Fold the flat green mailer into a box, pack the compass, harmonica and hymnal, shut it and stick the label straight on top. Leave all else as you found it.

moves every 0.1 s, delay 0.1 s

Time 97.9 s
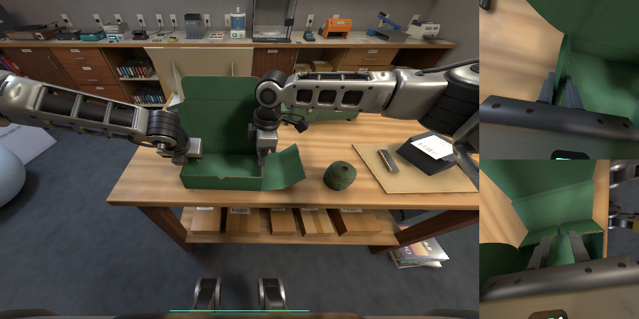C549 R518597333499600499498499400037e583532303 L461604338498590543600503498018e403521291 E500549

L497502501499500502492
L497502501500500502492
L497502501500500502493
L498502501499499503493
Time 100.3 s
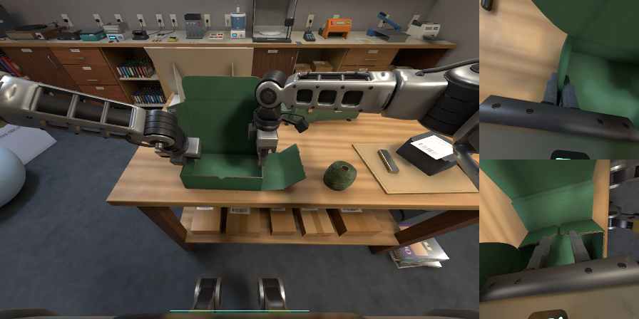C549 R518597333500600499498499400037e583532303 L460604338499590543600503497009e402521291 E500549

hold
R509492501502493500500
R518476500506485501494
R527471498511476502500
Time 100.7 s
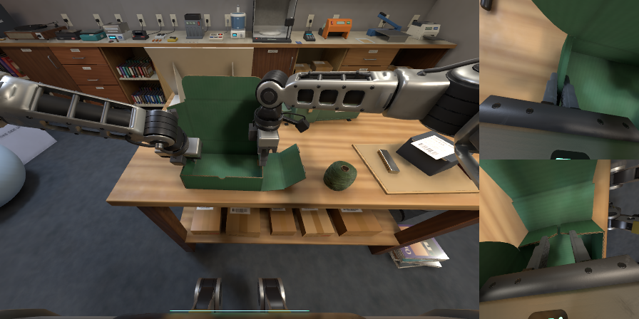C549 R521594332500600501506501400038e588530301 L461604338499590543600502497008e402521290 E500549

R534479495514469501479
R536488496515465500500e544492470
R534492497514464499492
R532498497513465496500
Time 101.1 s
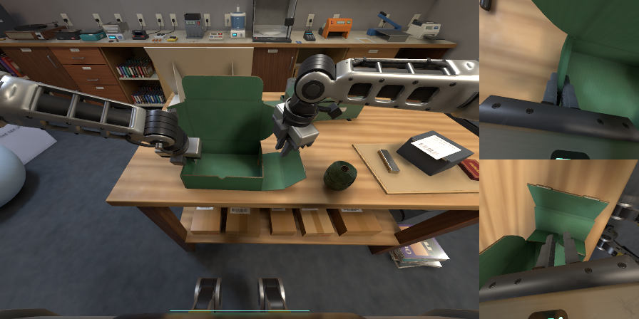C549 R533586331494598519544519412017e602527292 L460604338499590543600503497008e402521290 E500549

R531505497513465494493
R528511498513465491500
R526515500513465489500
R524519500512466489500
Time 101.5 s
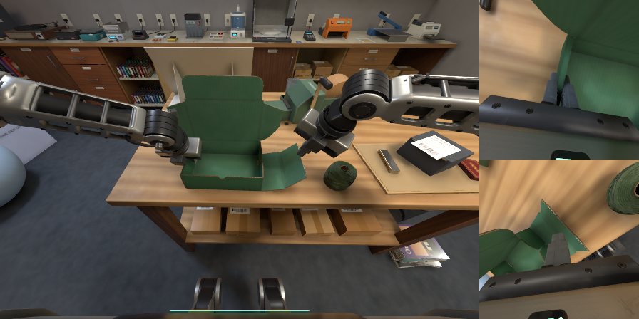C549 R548588330488593535587527459000e619530275 L460604338499590543600503497008e402521290 E500549

R521523500511469490500
R509529500508480497500e508509485
R495530500504492503500
R481508500501498504500
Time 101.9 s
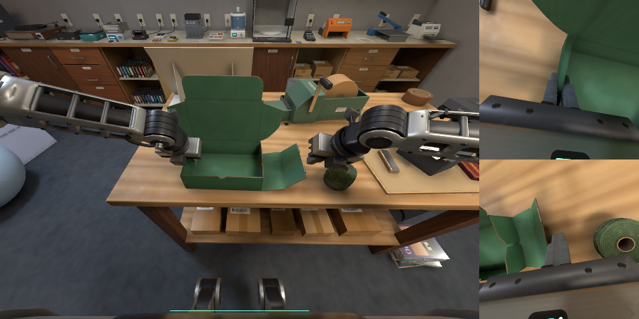C549 R554600330481589542598522498000e623535269 L460604338499590543600503497008e402521290 E500549

R473484501
R473476501500500502500
R477481501500501505520
R478487501500500511500
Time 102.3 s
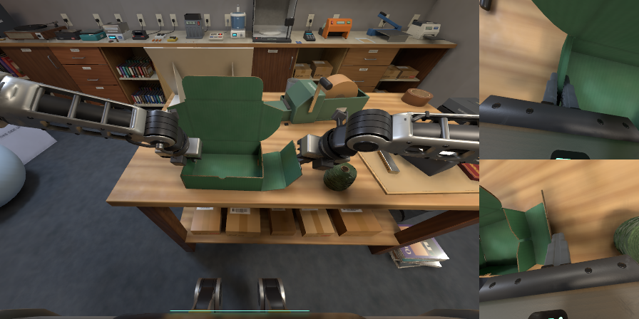C549 R545595330478588543597525499000e620533274 L461604338499590543600503497008e402522290 E500549

R476491501501500517529
R474497501500500517500
R472504501500500513512
R470508504500500510500
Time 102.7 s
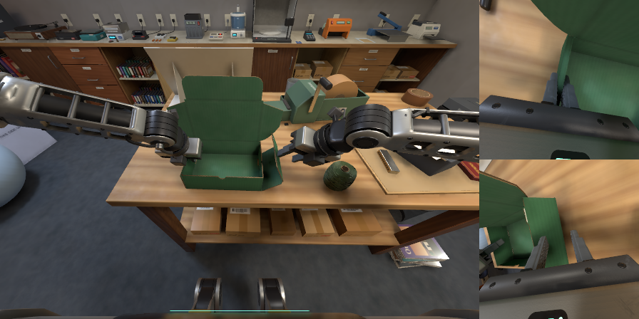C549 R533592330459580543588547498053e618536275 L460604338499590543600503498008e402522290 E500549

R471510508500500506500e484509520
R475511511500500497500e477501528
R477510511500500488495e469499534
R479506510500500482500e463494536
